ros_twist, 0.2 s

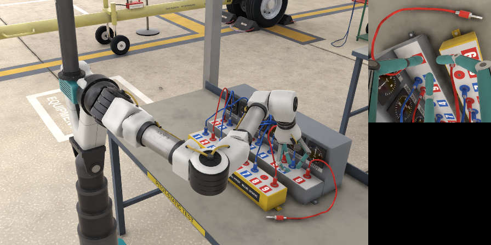R 568 -488 186, 32 1 -95, -55 82 -17, 28, tips 0 -20 200, 18 10 200, -18 10 200. Base. Camera -407 -1242 1020, 49 72 -49, 83 -56 1

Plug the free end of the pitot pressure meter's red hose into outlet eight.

twist: {linear: {x: -0.202, y: 0.011, z: -0.100}, angular: {x: -0.35, y: 0.91, z: 0.42}}
gripper: {position: 0.028}
thumb: {thumb_x: 0.000, thumb_y: 0.000, thumb_z: 0.000}
index: {index_x: 0.000, index_y: 0.000, index_z: 0.000}
middle: {middle_x: 0.000, middle_y: 0.000, middle_z: 0.000}
cmd_vel: {linear: {x: 0.000, y: 0.000}, angular: {z: 0.00}}
